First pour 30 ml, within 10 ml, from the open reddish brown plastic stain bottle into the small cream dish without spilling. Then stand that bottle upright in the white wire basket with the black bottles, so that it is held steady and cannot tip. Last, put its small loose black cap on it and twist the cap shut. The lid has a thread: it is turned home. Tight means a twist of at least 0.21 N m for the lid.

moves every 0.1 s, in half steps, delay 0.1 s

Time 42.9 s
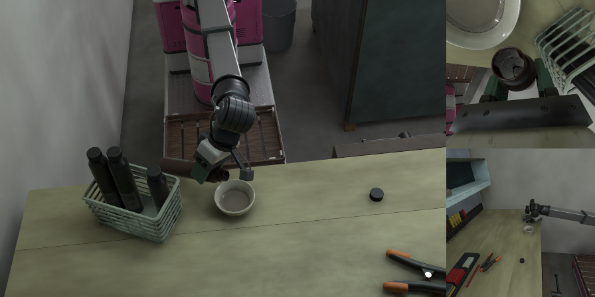C549 R468734430454588485446460426043e486696461

hold
hold
hold
hold
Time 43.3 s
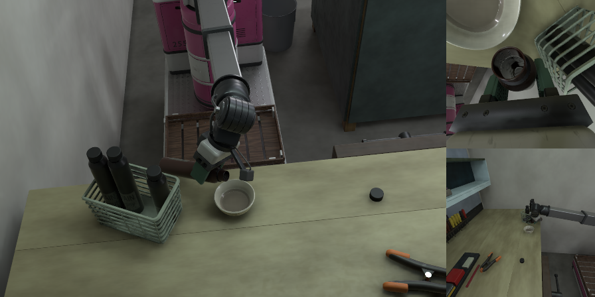C549 R468734430454588486446460426043e486696461

hold
hold
hold
hold
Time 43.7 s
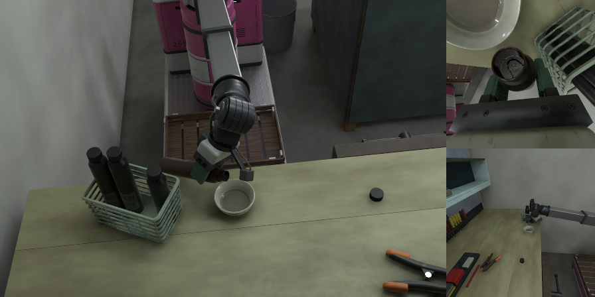C549 R468734430454588486446460426043e486696461

hold
hold
hold
hold
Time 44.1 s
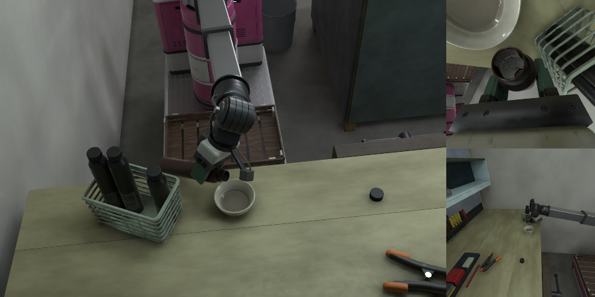C549 R468734430454588486446460426043e486696461

hold
hold
hold
hold
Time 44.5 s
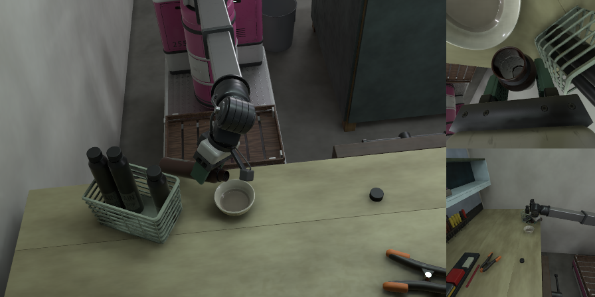C549 R468734430454588486446460426043e486696461

hold
hold
hold
hold
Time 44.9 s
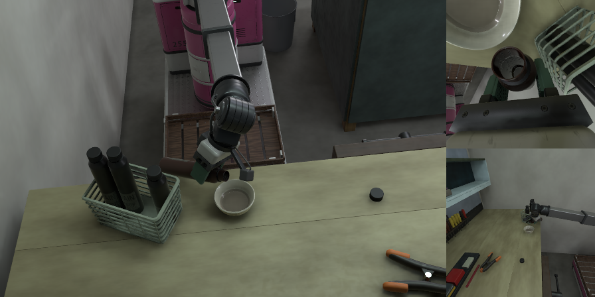C549 R468734430454588486446460426043e486696461

hold
R506486498498500494500
R513474497494498487500
R519462494491498481500
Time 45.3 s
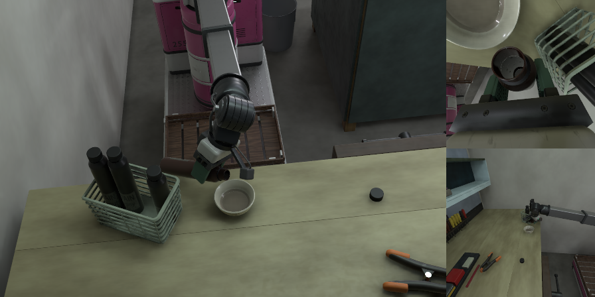C549 R469732429457589484444460427043e486695461

R526452491489498475500
R534442484485498468500
R538436480483496465500
R543432473481496463500
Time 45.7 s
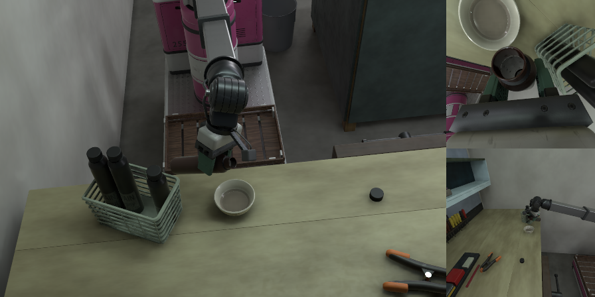C549 R476722427477594475438466429043e484684463

R545434466482498460500
R546438455482496460500
R546448447482496460500
R545462439482496460500
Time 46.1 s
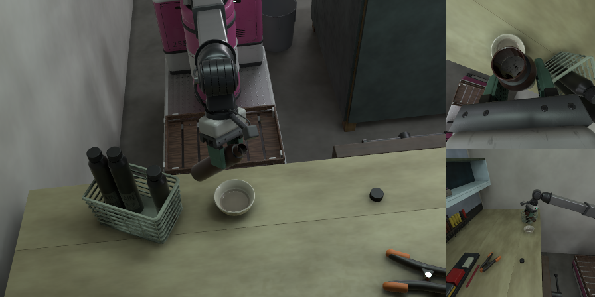C549 R486708418506592461431476432043e480672462

R543476436482496460500
R539492435483498462500
R533508437481498463500
R524524442481496463500
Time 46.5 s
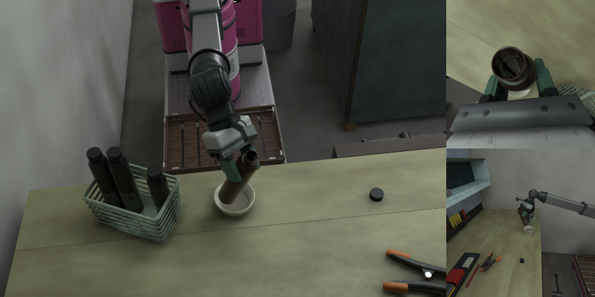C549 R495704405533580450427488433043e477672454

R518532450481496463500
R513540463487498469500
R507544475489498478500
R504540486493498485500
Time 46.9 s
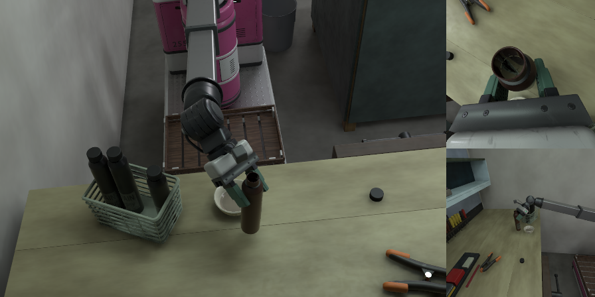C549 R499712395552563442427498432043e472685448

R500536494
R499528498
R499522498
R498512501
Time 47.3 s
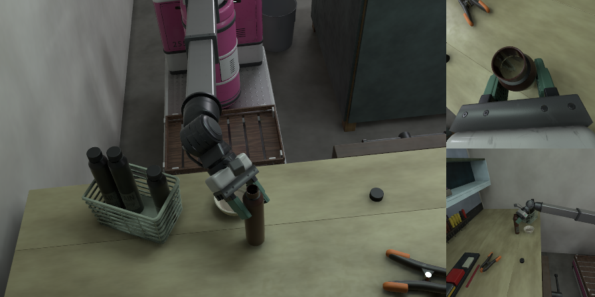C549 R499720393555559441427500431043e470695447

R498502501
R498500501500500500500
hold
R500500500500500500519
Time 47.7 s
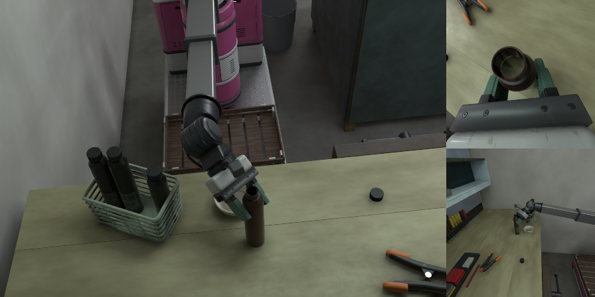C549 R499721394555559441427499431043e470697447

hold
R500498500
hold
hold
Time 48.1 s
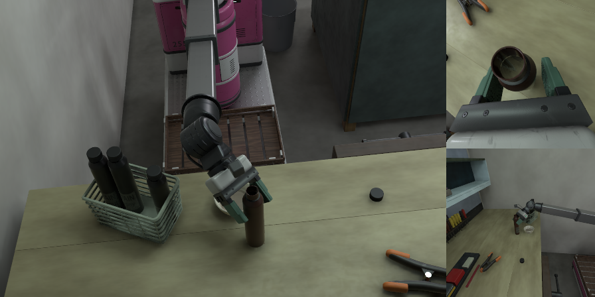C549 R499721394555559441427499431062e470697447

hold
hold
hold
hold
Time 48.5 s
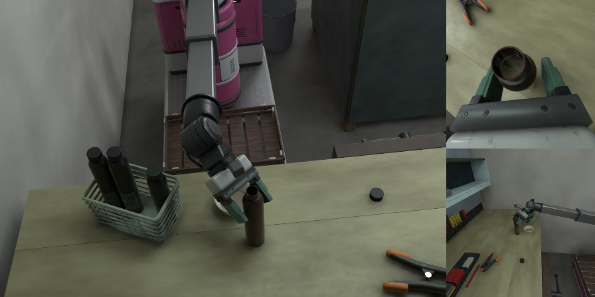C549 R499721394555559441427499431062e470697447

R494480505
R486462512504500502500
R479450521513500512500
R477446522524500522500
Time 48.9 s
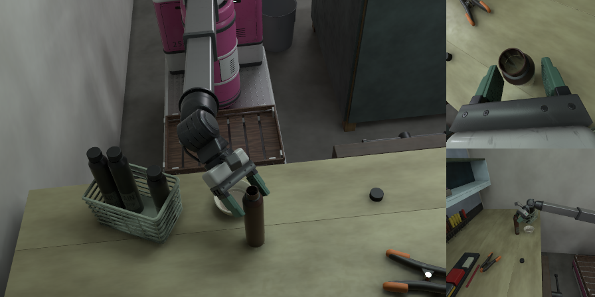C549 R497716395554561443427500431062e469693448

R483446514532500531500
R494452502537500534500
R506456492536500532500
R514460485532500531500
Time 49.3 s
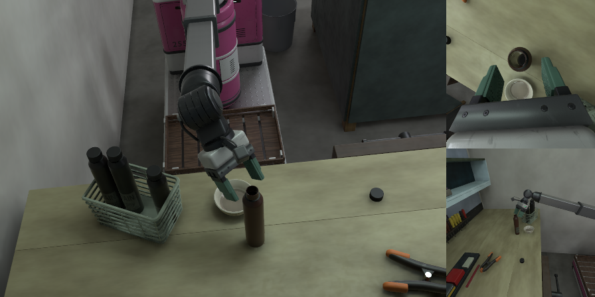C549 R494705398538584460427500432062e472673443

R517466486525500523500
R512476487516500515500
R508486493509500508500
hold
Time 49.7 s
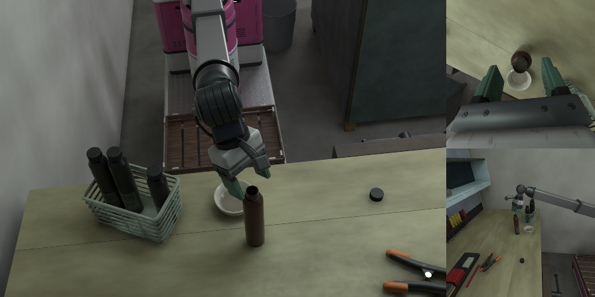C549 R497698395524594475427500432062e482661432

R500498500500500500500
R500498500
R500500500500500500482
R500516500
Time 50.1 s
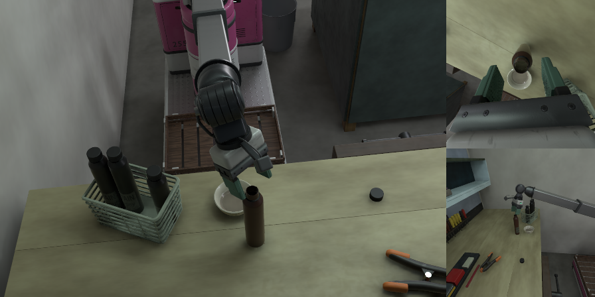C549 R498698395523594475427500432062e483660431

R500534500
R500538500
R500532500
R498518501
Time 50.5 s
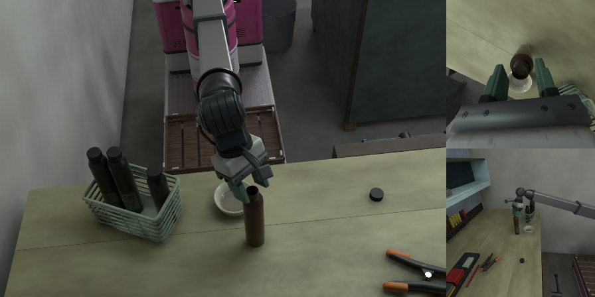C549 R498705395523594475427500432044e483666431

hold
hold
hold
hold
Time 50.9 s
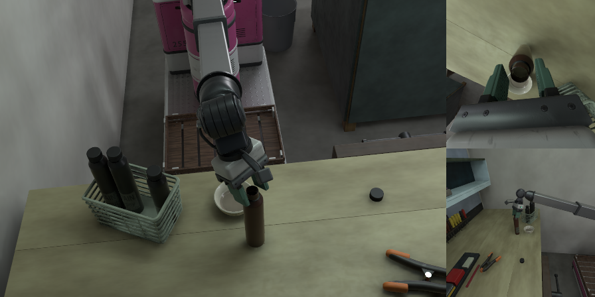C549 R498707395523594475427500432044e483668431

R500498500500500500492
hold
hold
R499498498500500500492
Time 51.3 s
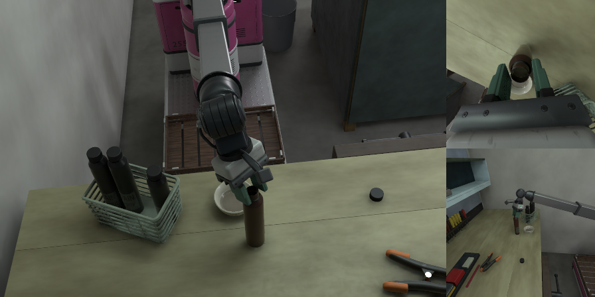C549 R498707395523594475427500432036e483668431

hold
R500498500500500500492
hold
hold
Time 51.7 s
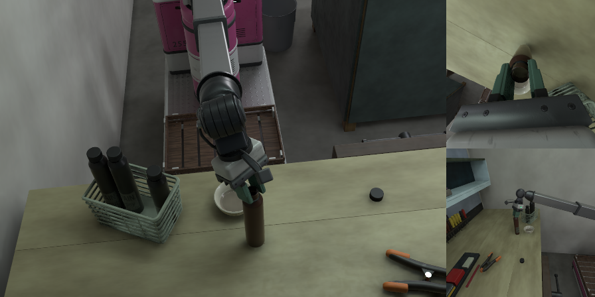C549 R498707395523594475427500432025e483668431

hold
R498498501500500500492
hold
hold
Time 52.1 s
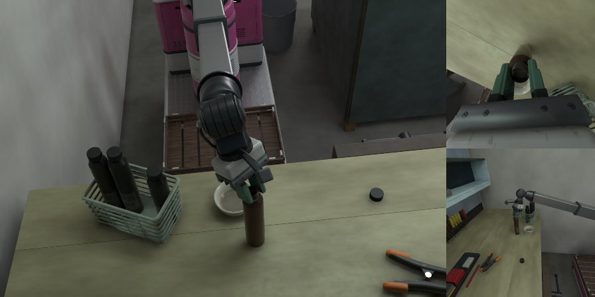C549 R498707395523594475427500432025e483668431

hold
R490482495
R479464491500502500500
R460450484
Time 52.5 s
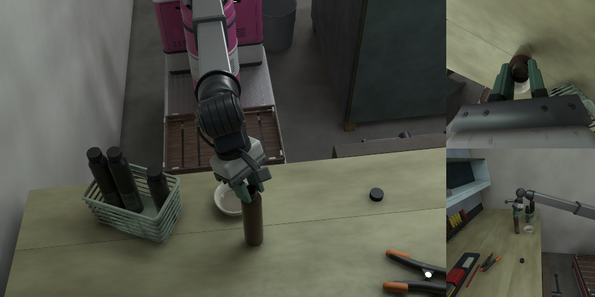C549 R496704394523594475427500432025e482667431

R443446478500504500500
R425440472500506500500
R413434470500506500500
R404434472500508500500
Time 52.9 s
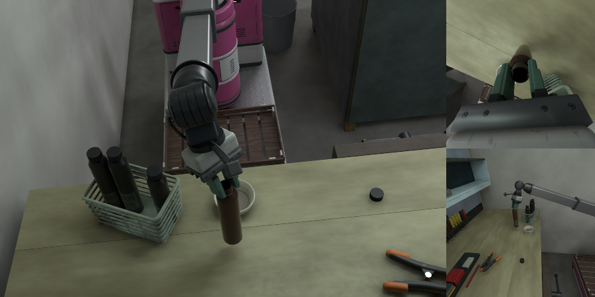C549 R483692389522594475424500434025e472657426

R400438473500508500500
R398442480500508500500
R393446487500508500500
R391452502498510501500
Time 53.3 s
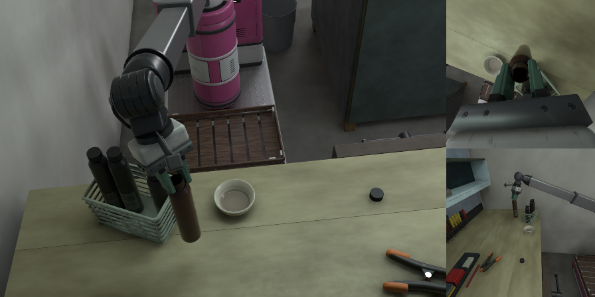C549 R461679384521594474421500439025e453644421

R394460521498512501500
R403470547500512500500
R419480568500510500500
R444488575500508500500
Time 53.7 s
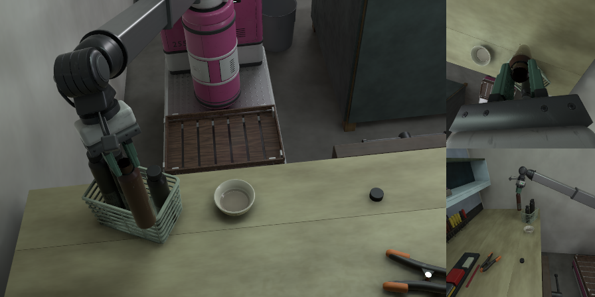C549 R438672391518594472416500446025e433636426

R467496571500506500500
R482498555500504500500
R490498540500504500500
R496498520
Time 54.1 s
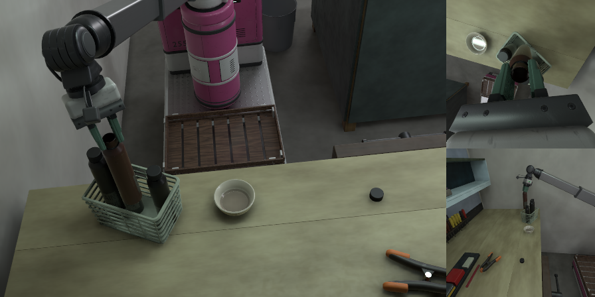C549 R431671405517594471414500450025e425636441

R498496507
R500496500
hold
R502502499
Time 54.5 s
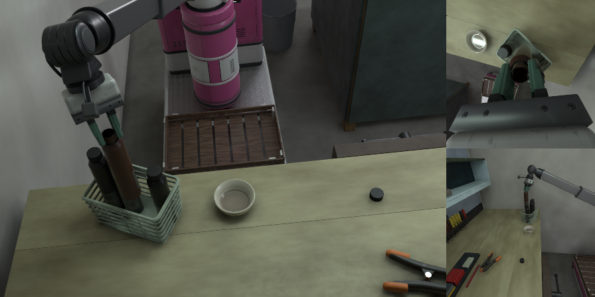C549 R431671406517594471413500450025e425636444

R500520500
R500544500
R500570497
R499588496
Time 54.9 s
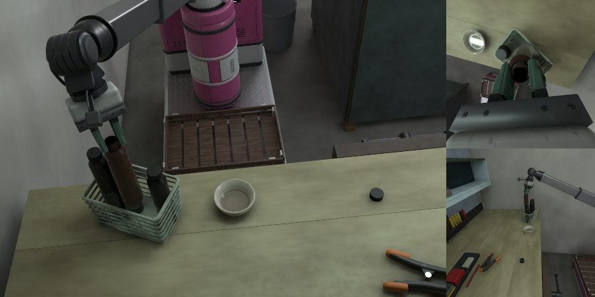C549 R431678406517594470413500450025e425640444

R499594496
R499588498
R500570500
R500550500
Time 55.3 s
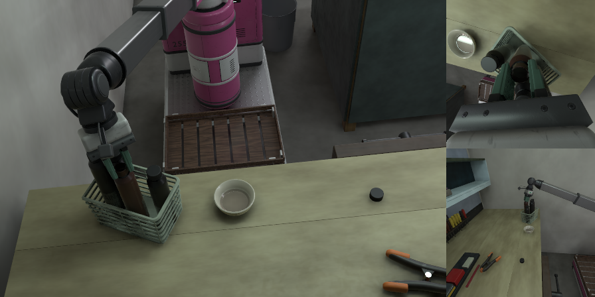C549 R430698406517594470413500450025e425659444

R500534500
R500524500
R500512500
hold
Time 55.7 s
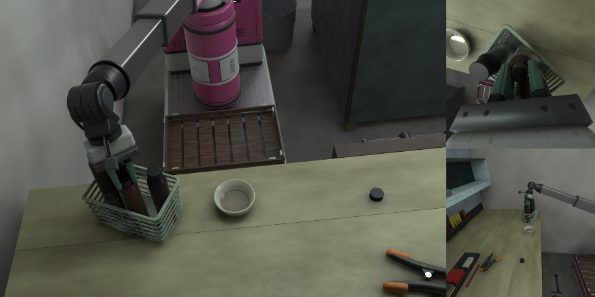C549 R430706405517594470413500450025e425667444

hold
hold
hold
R500500500500500500518
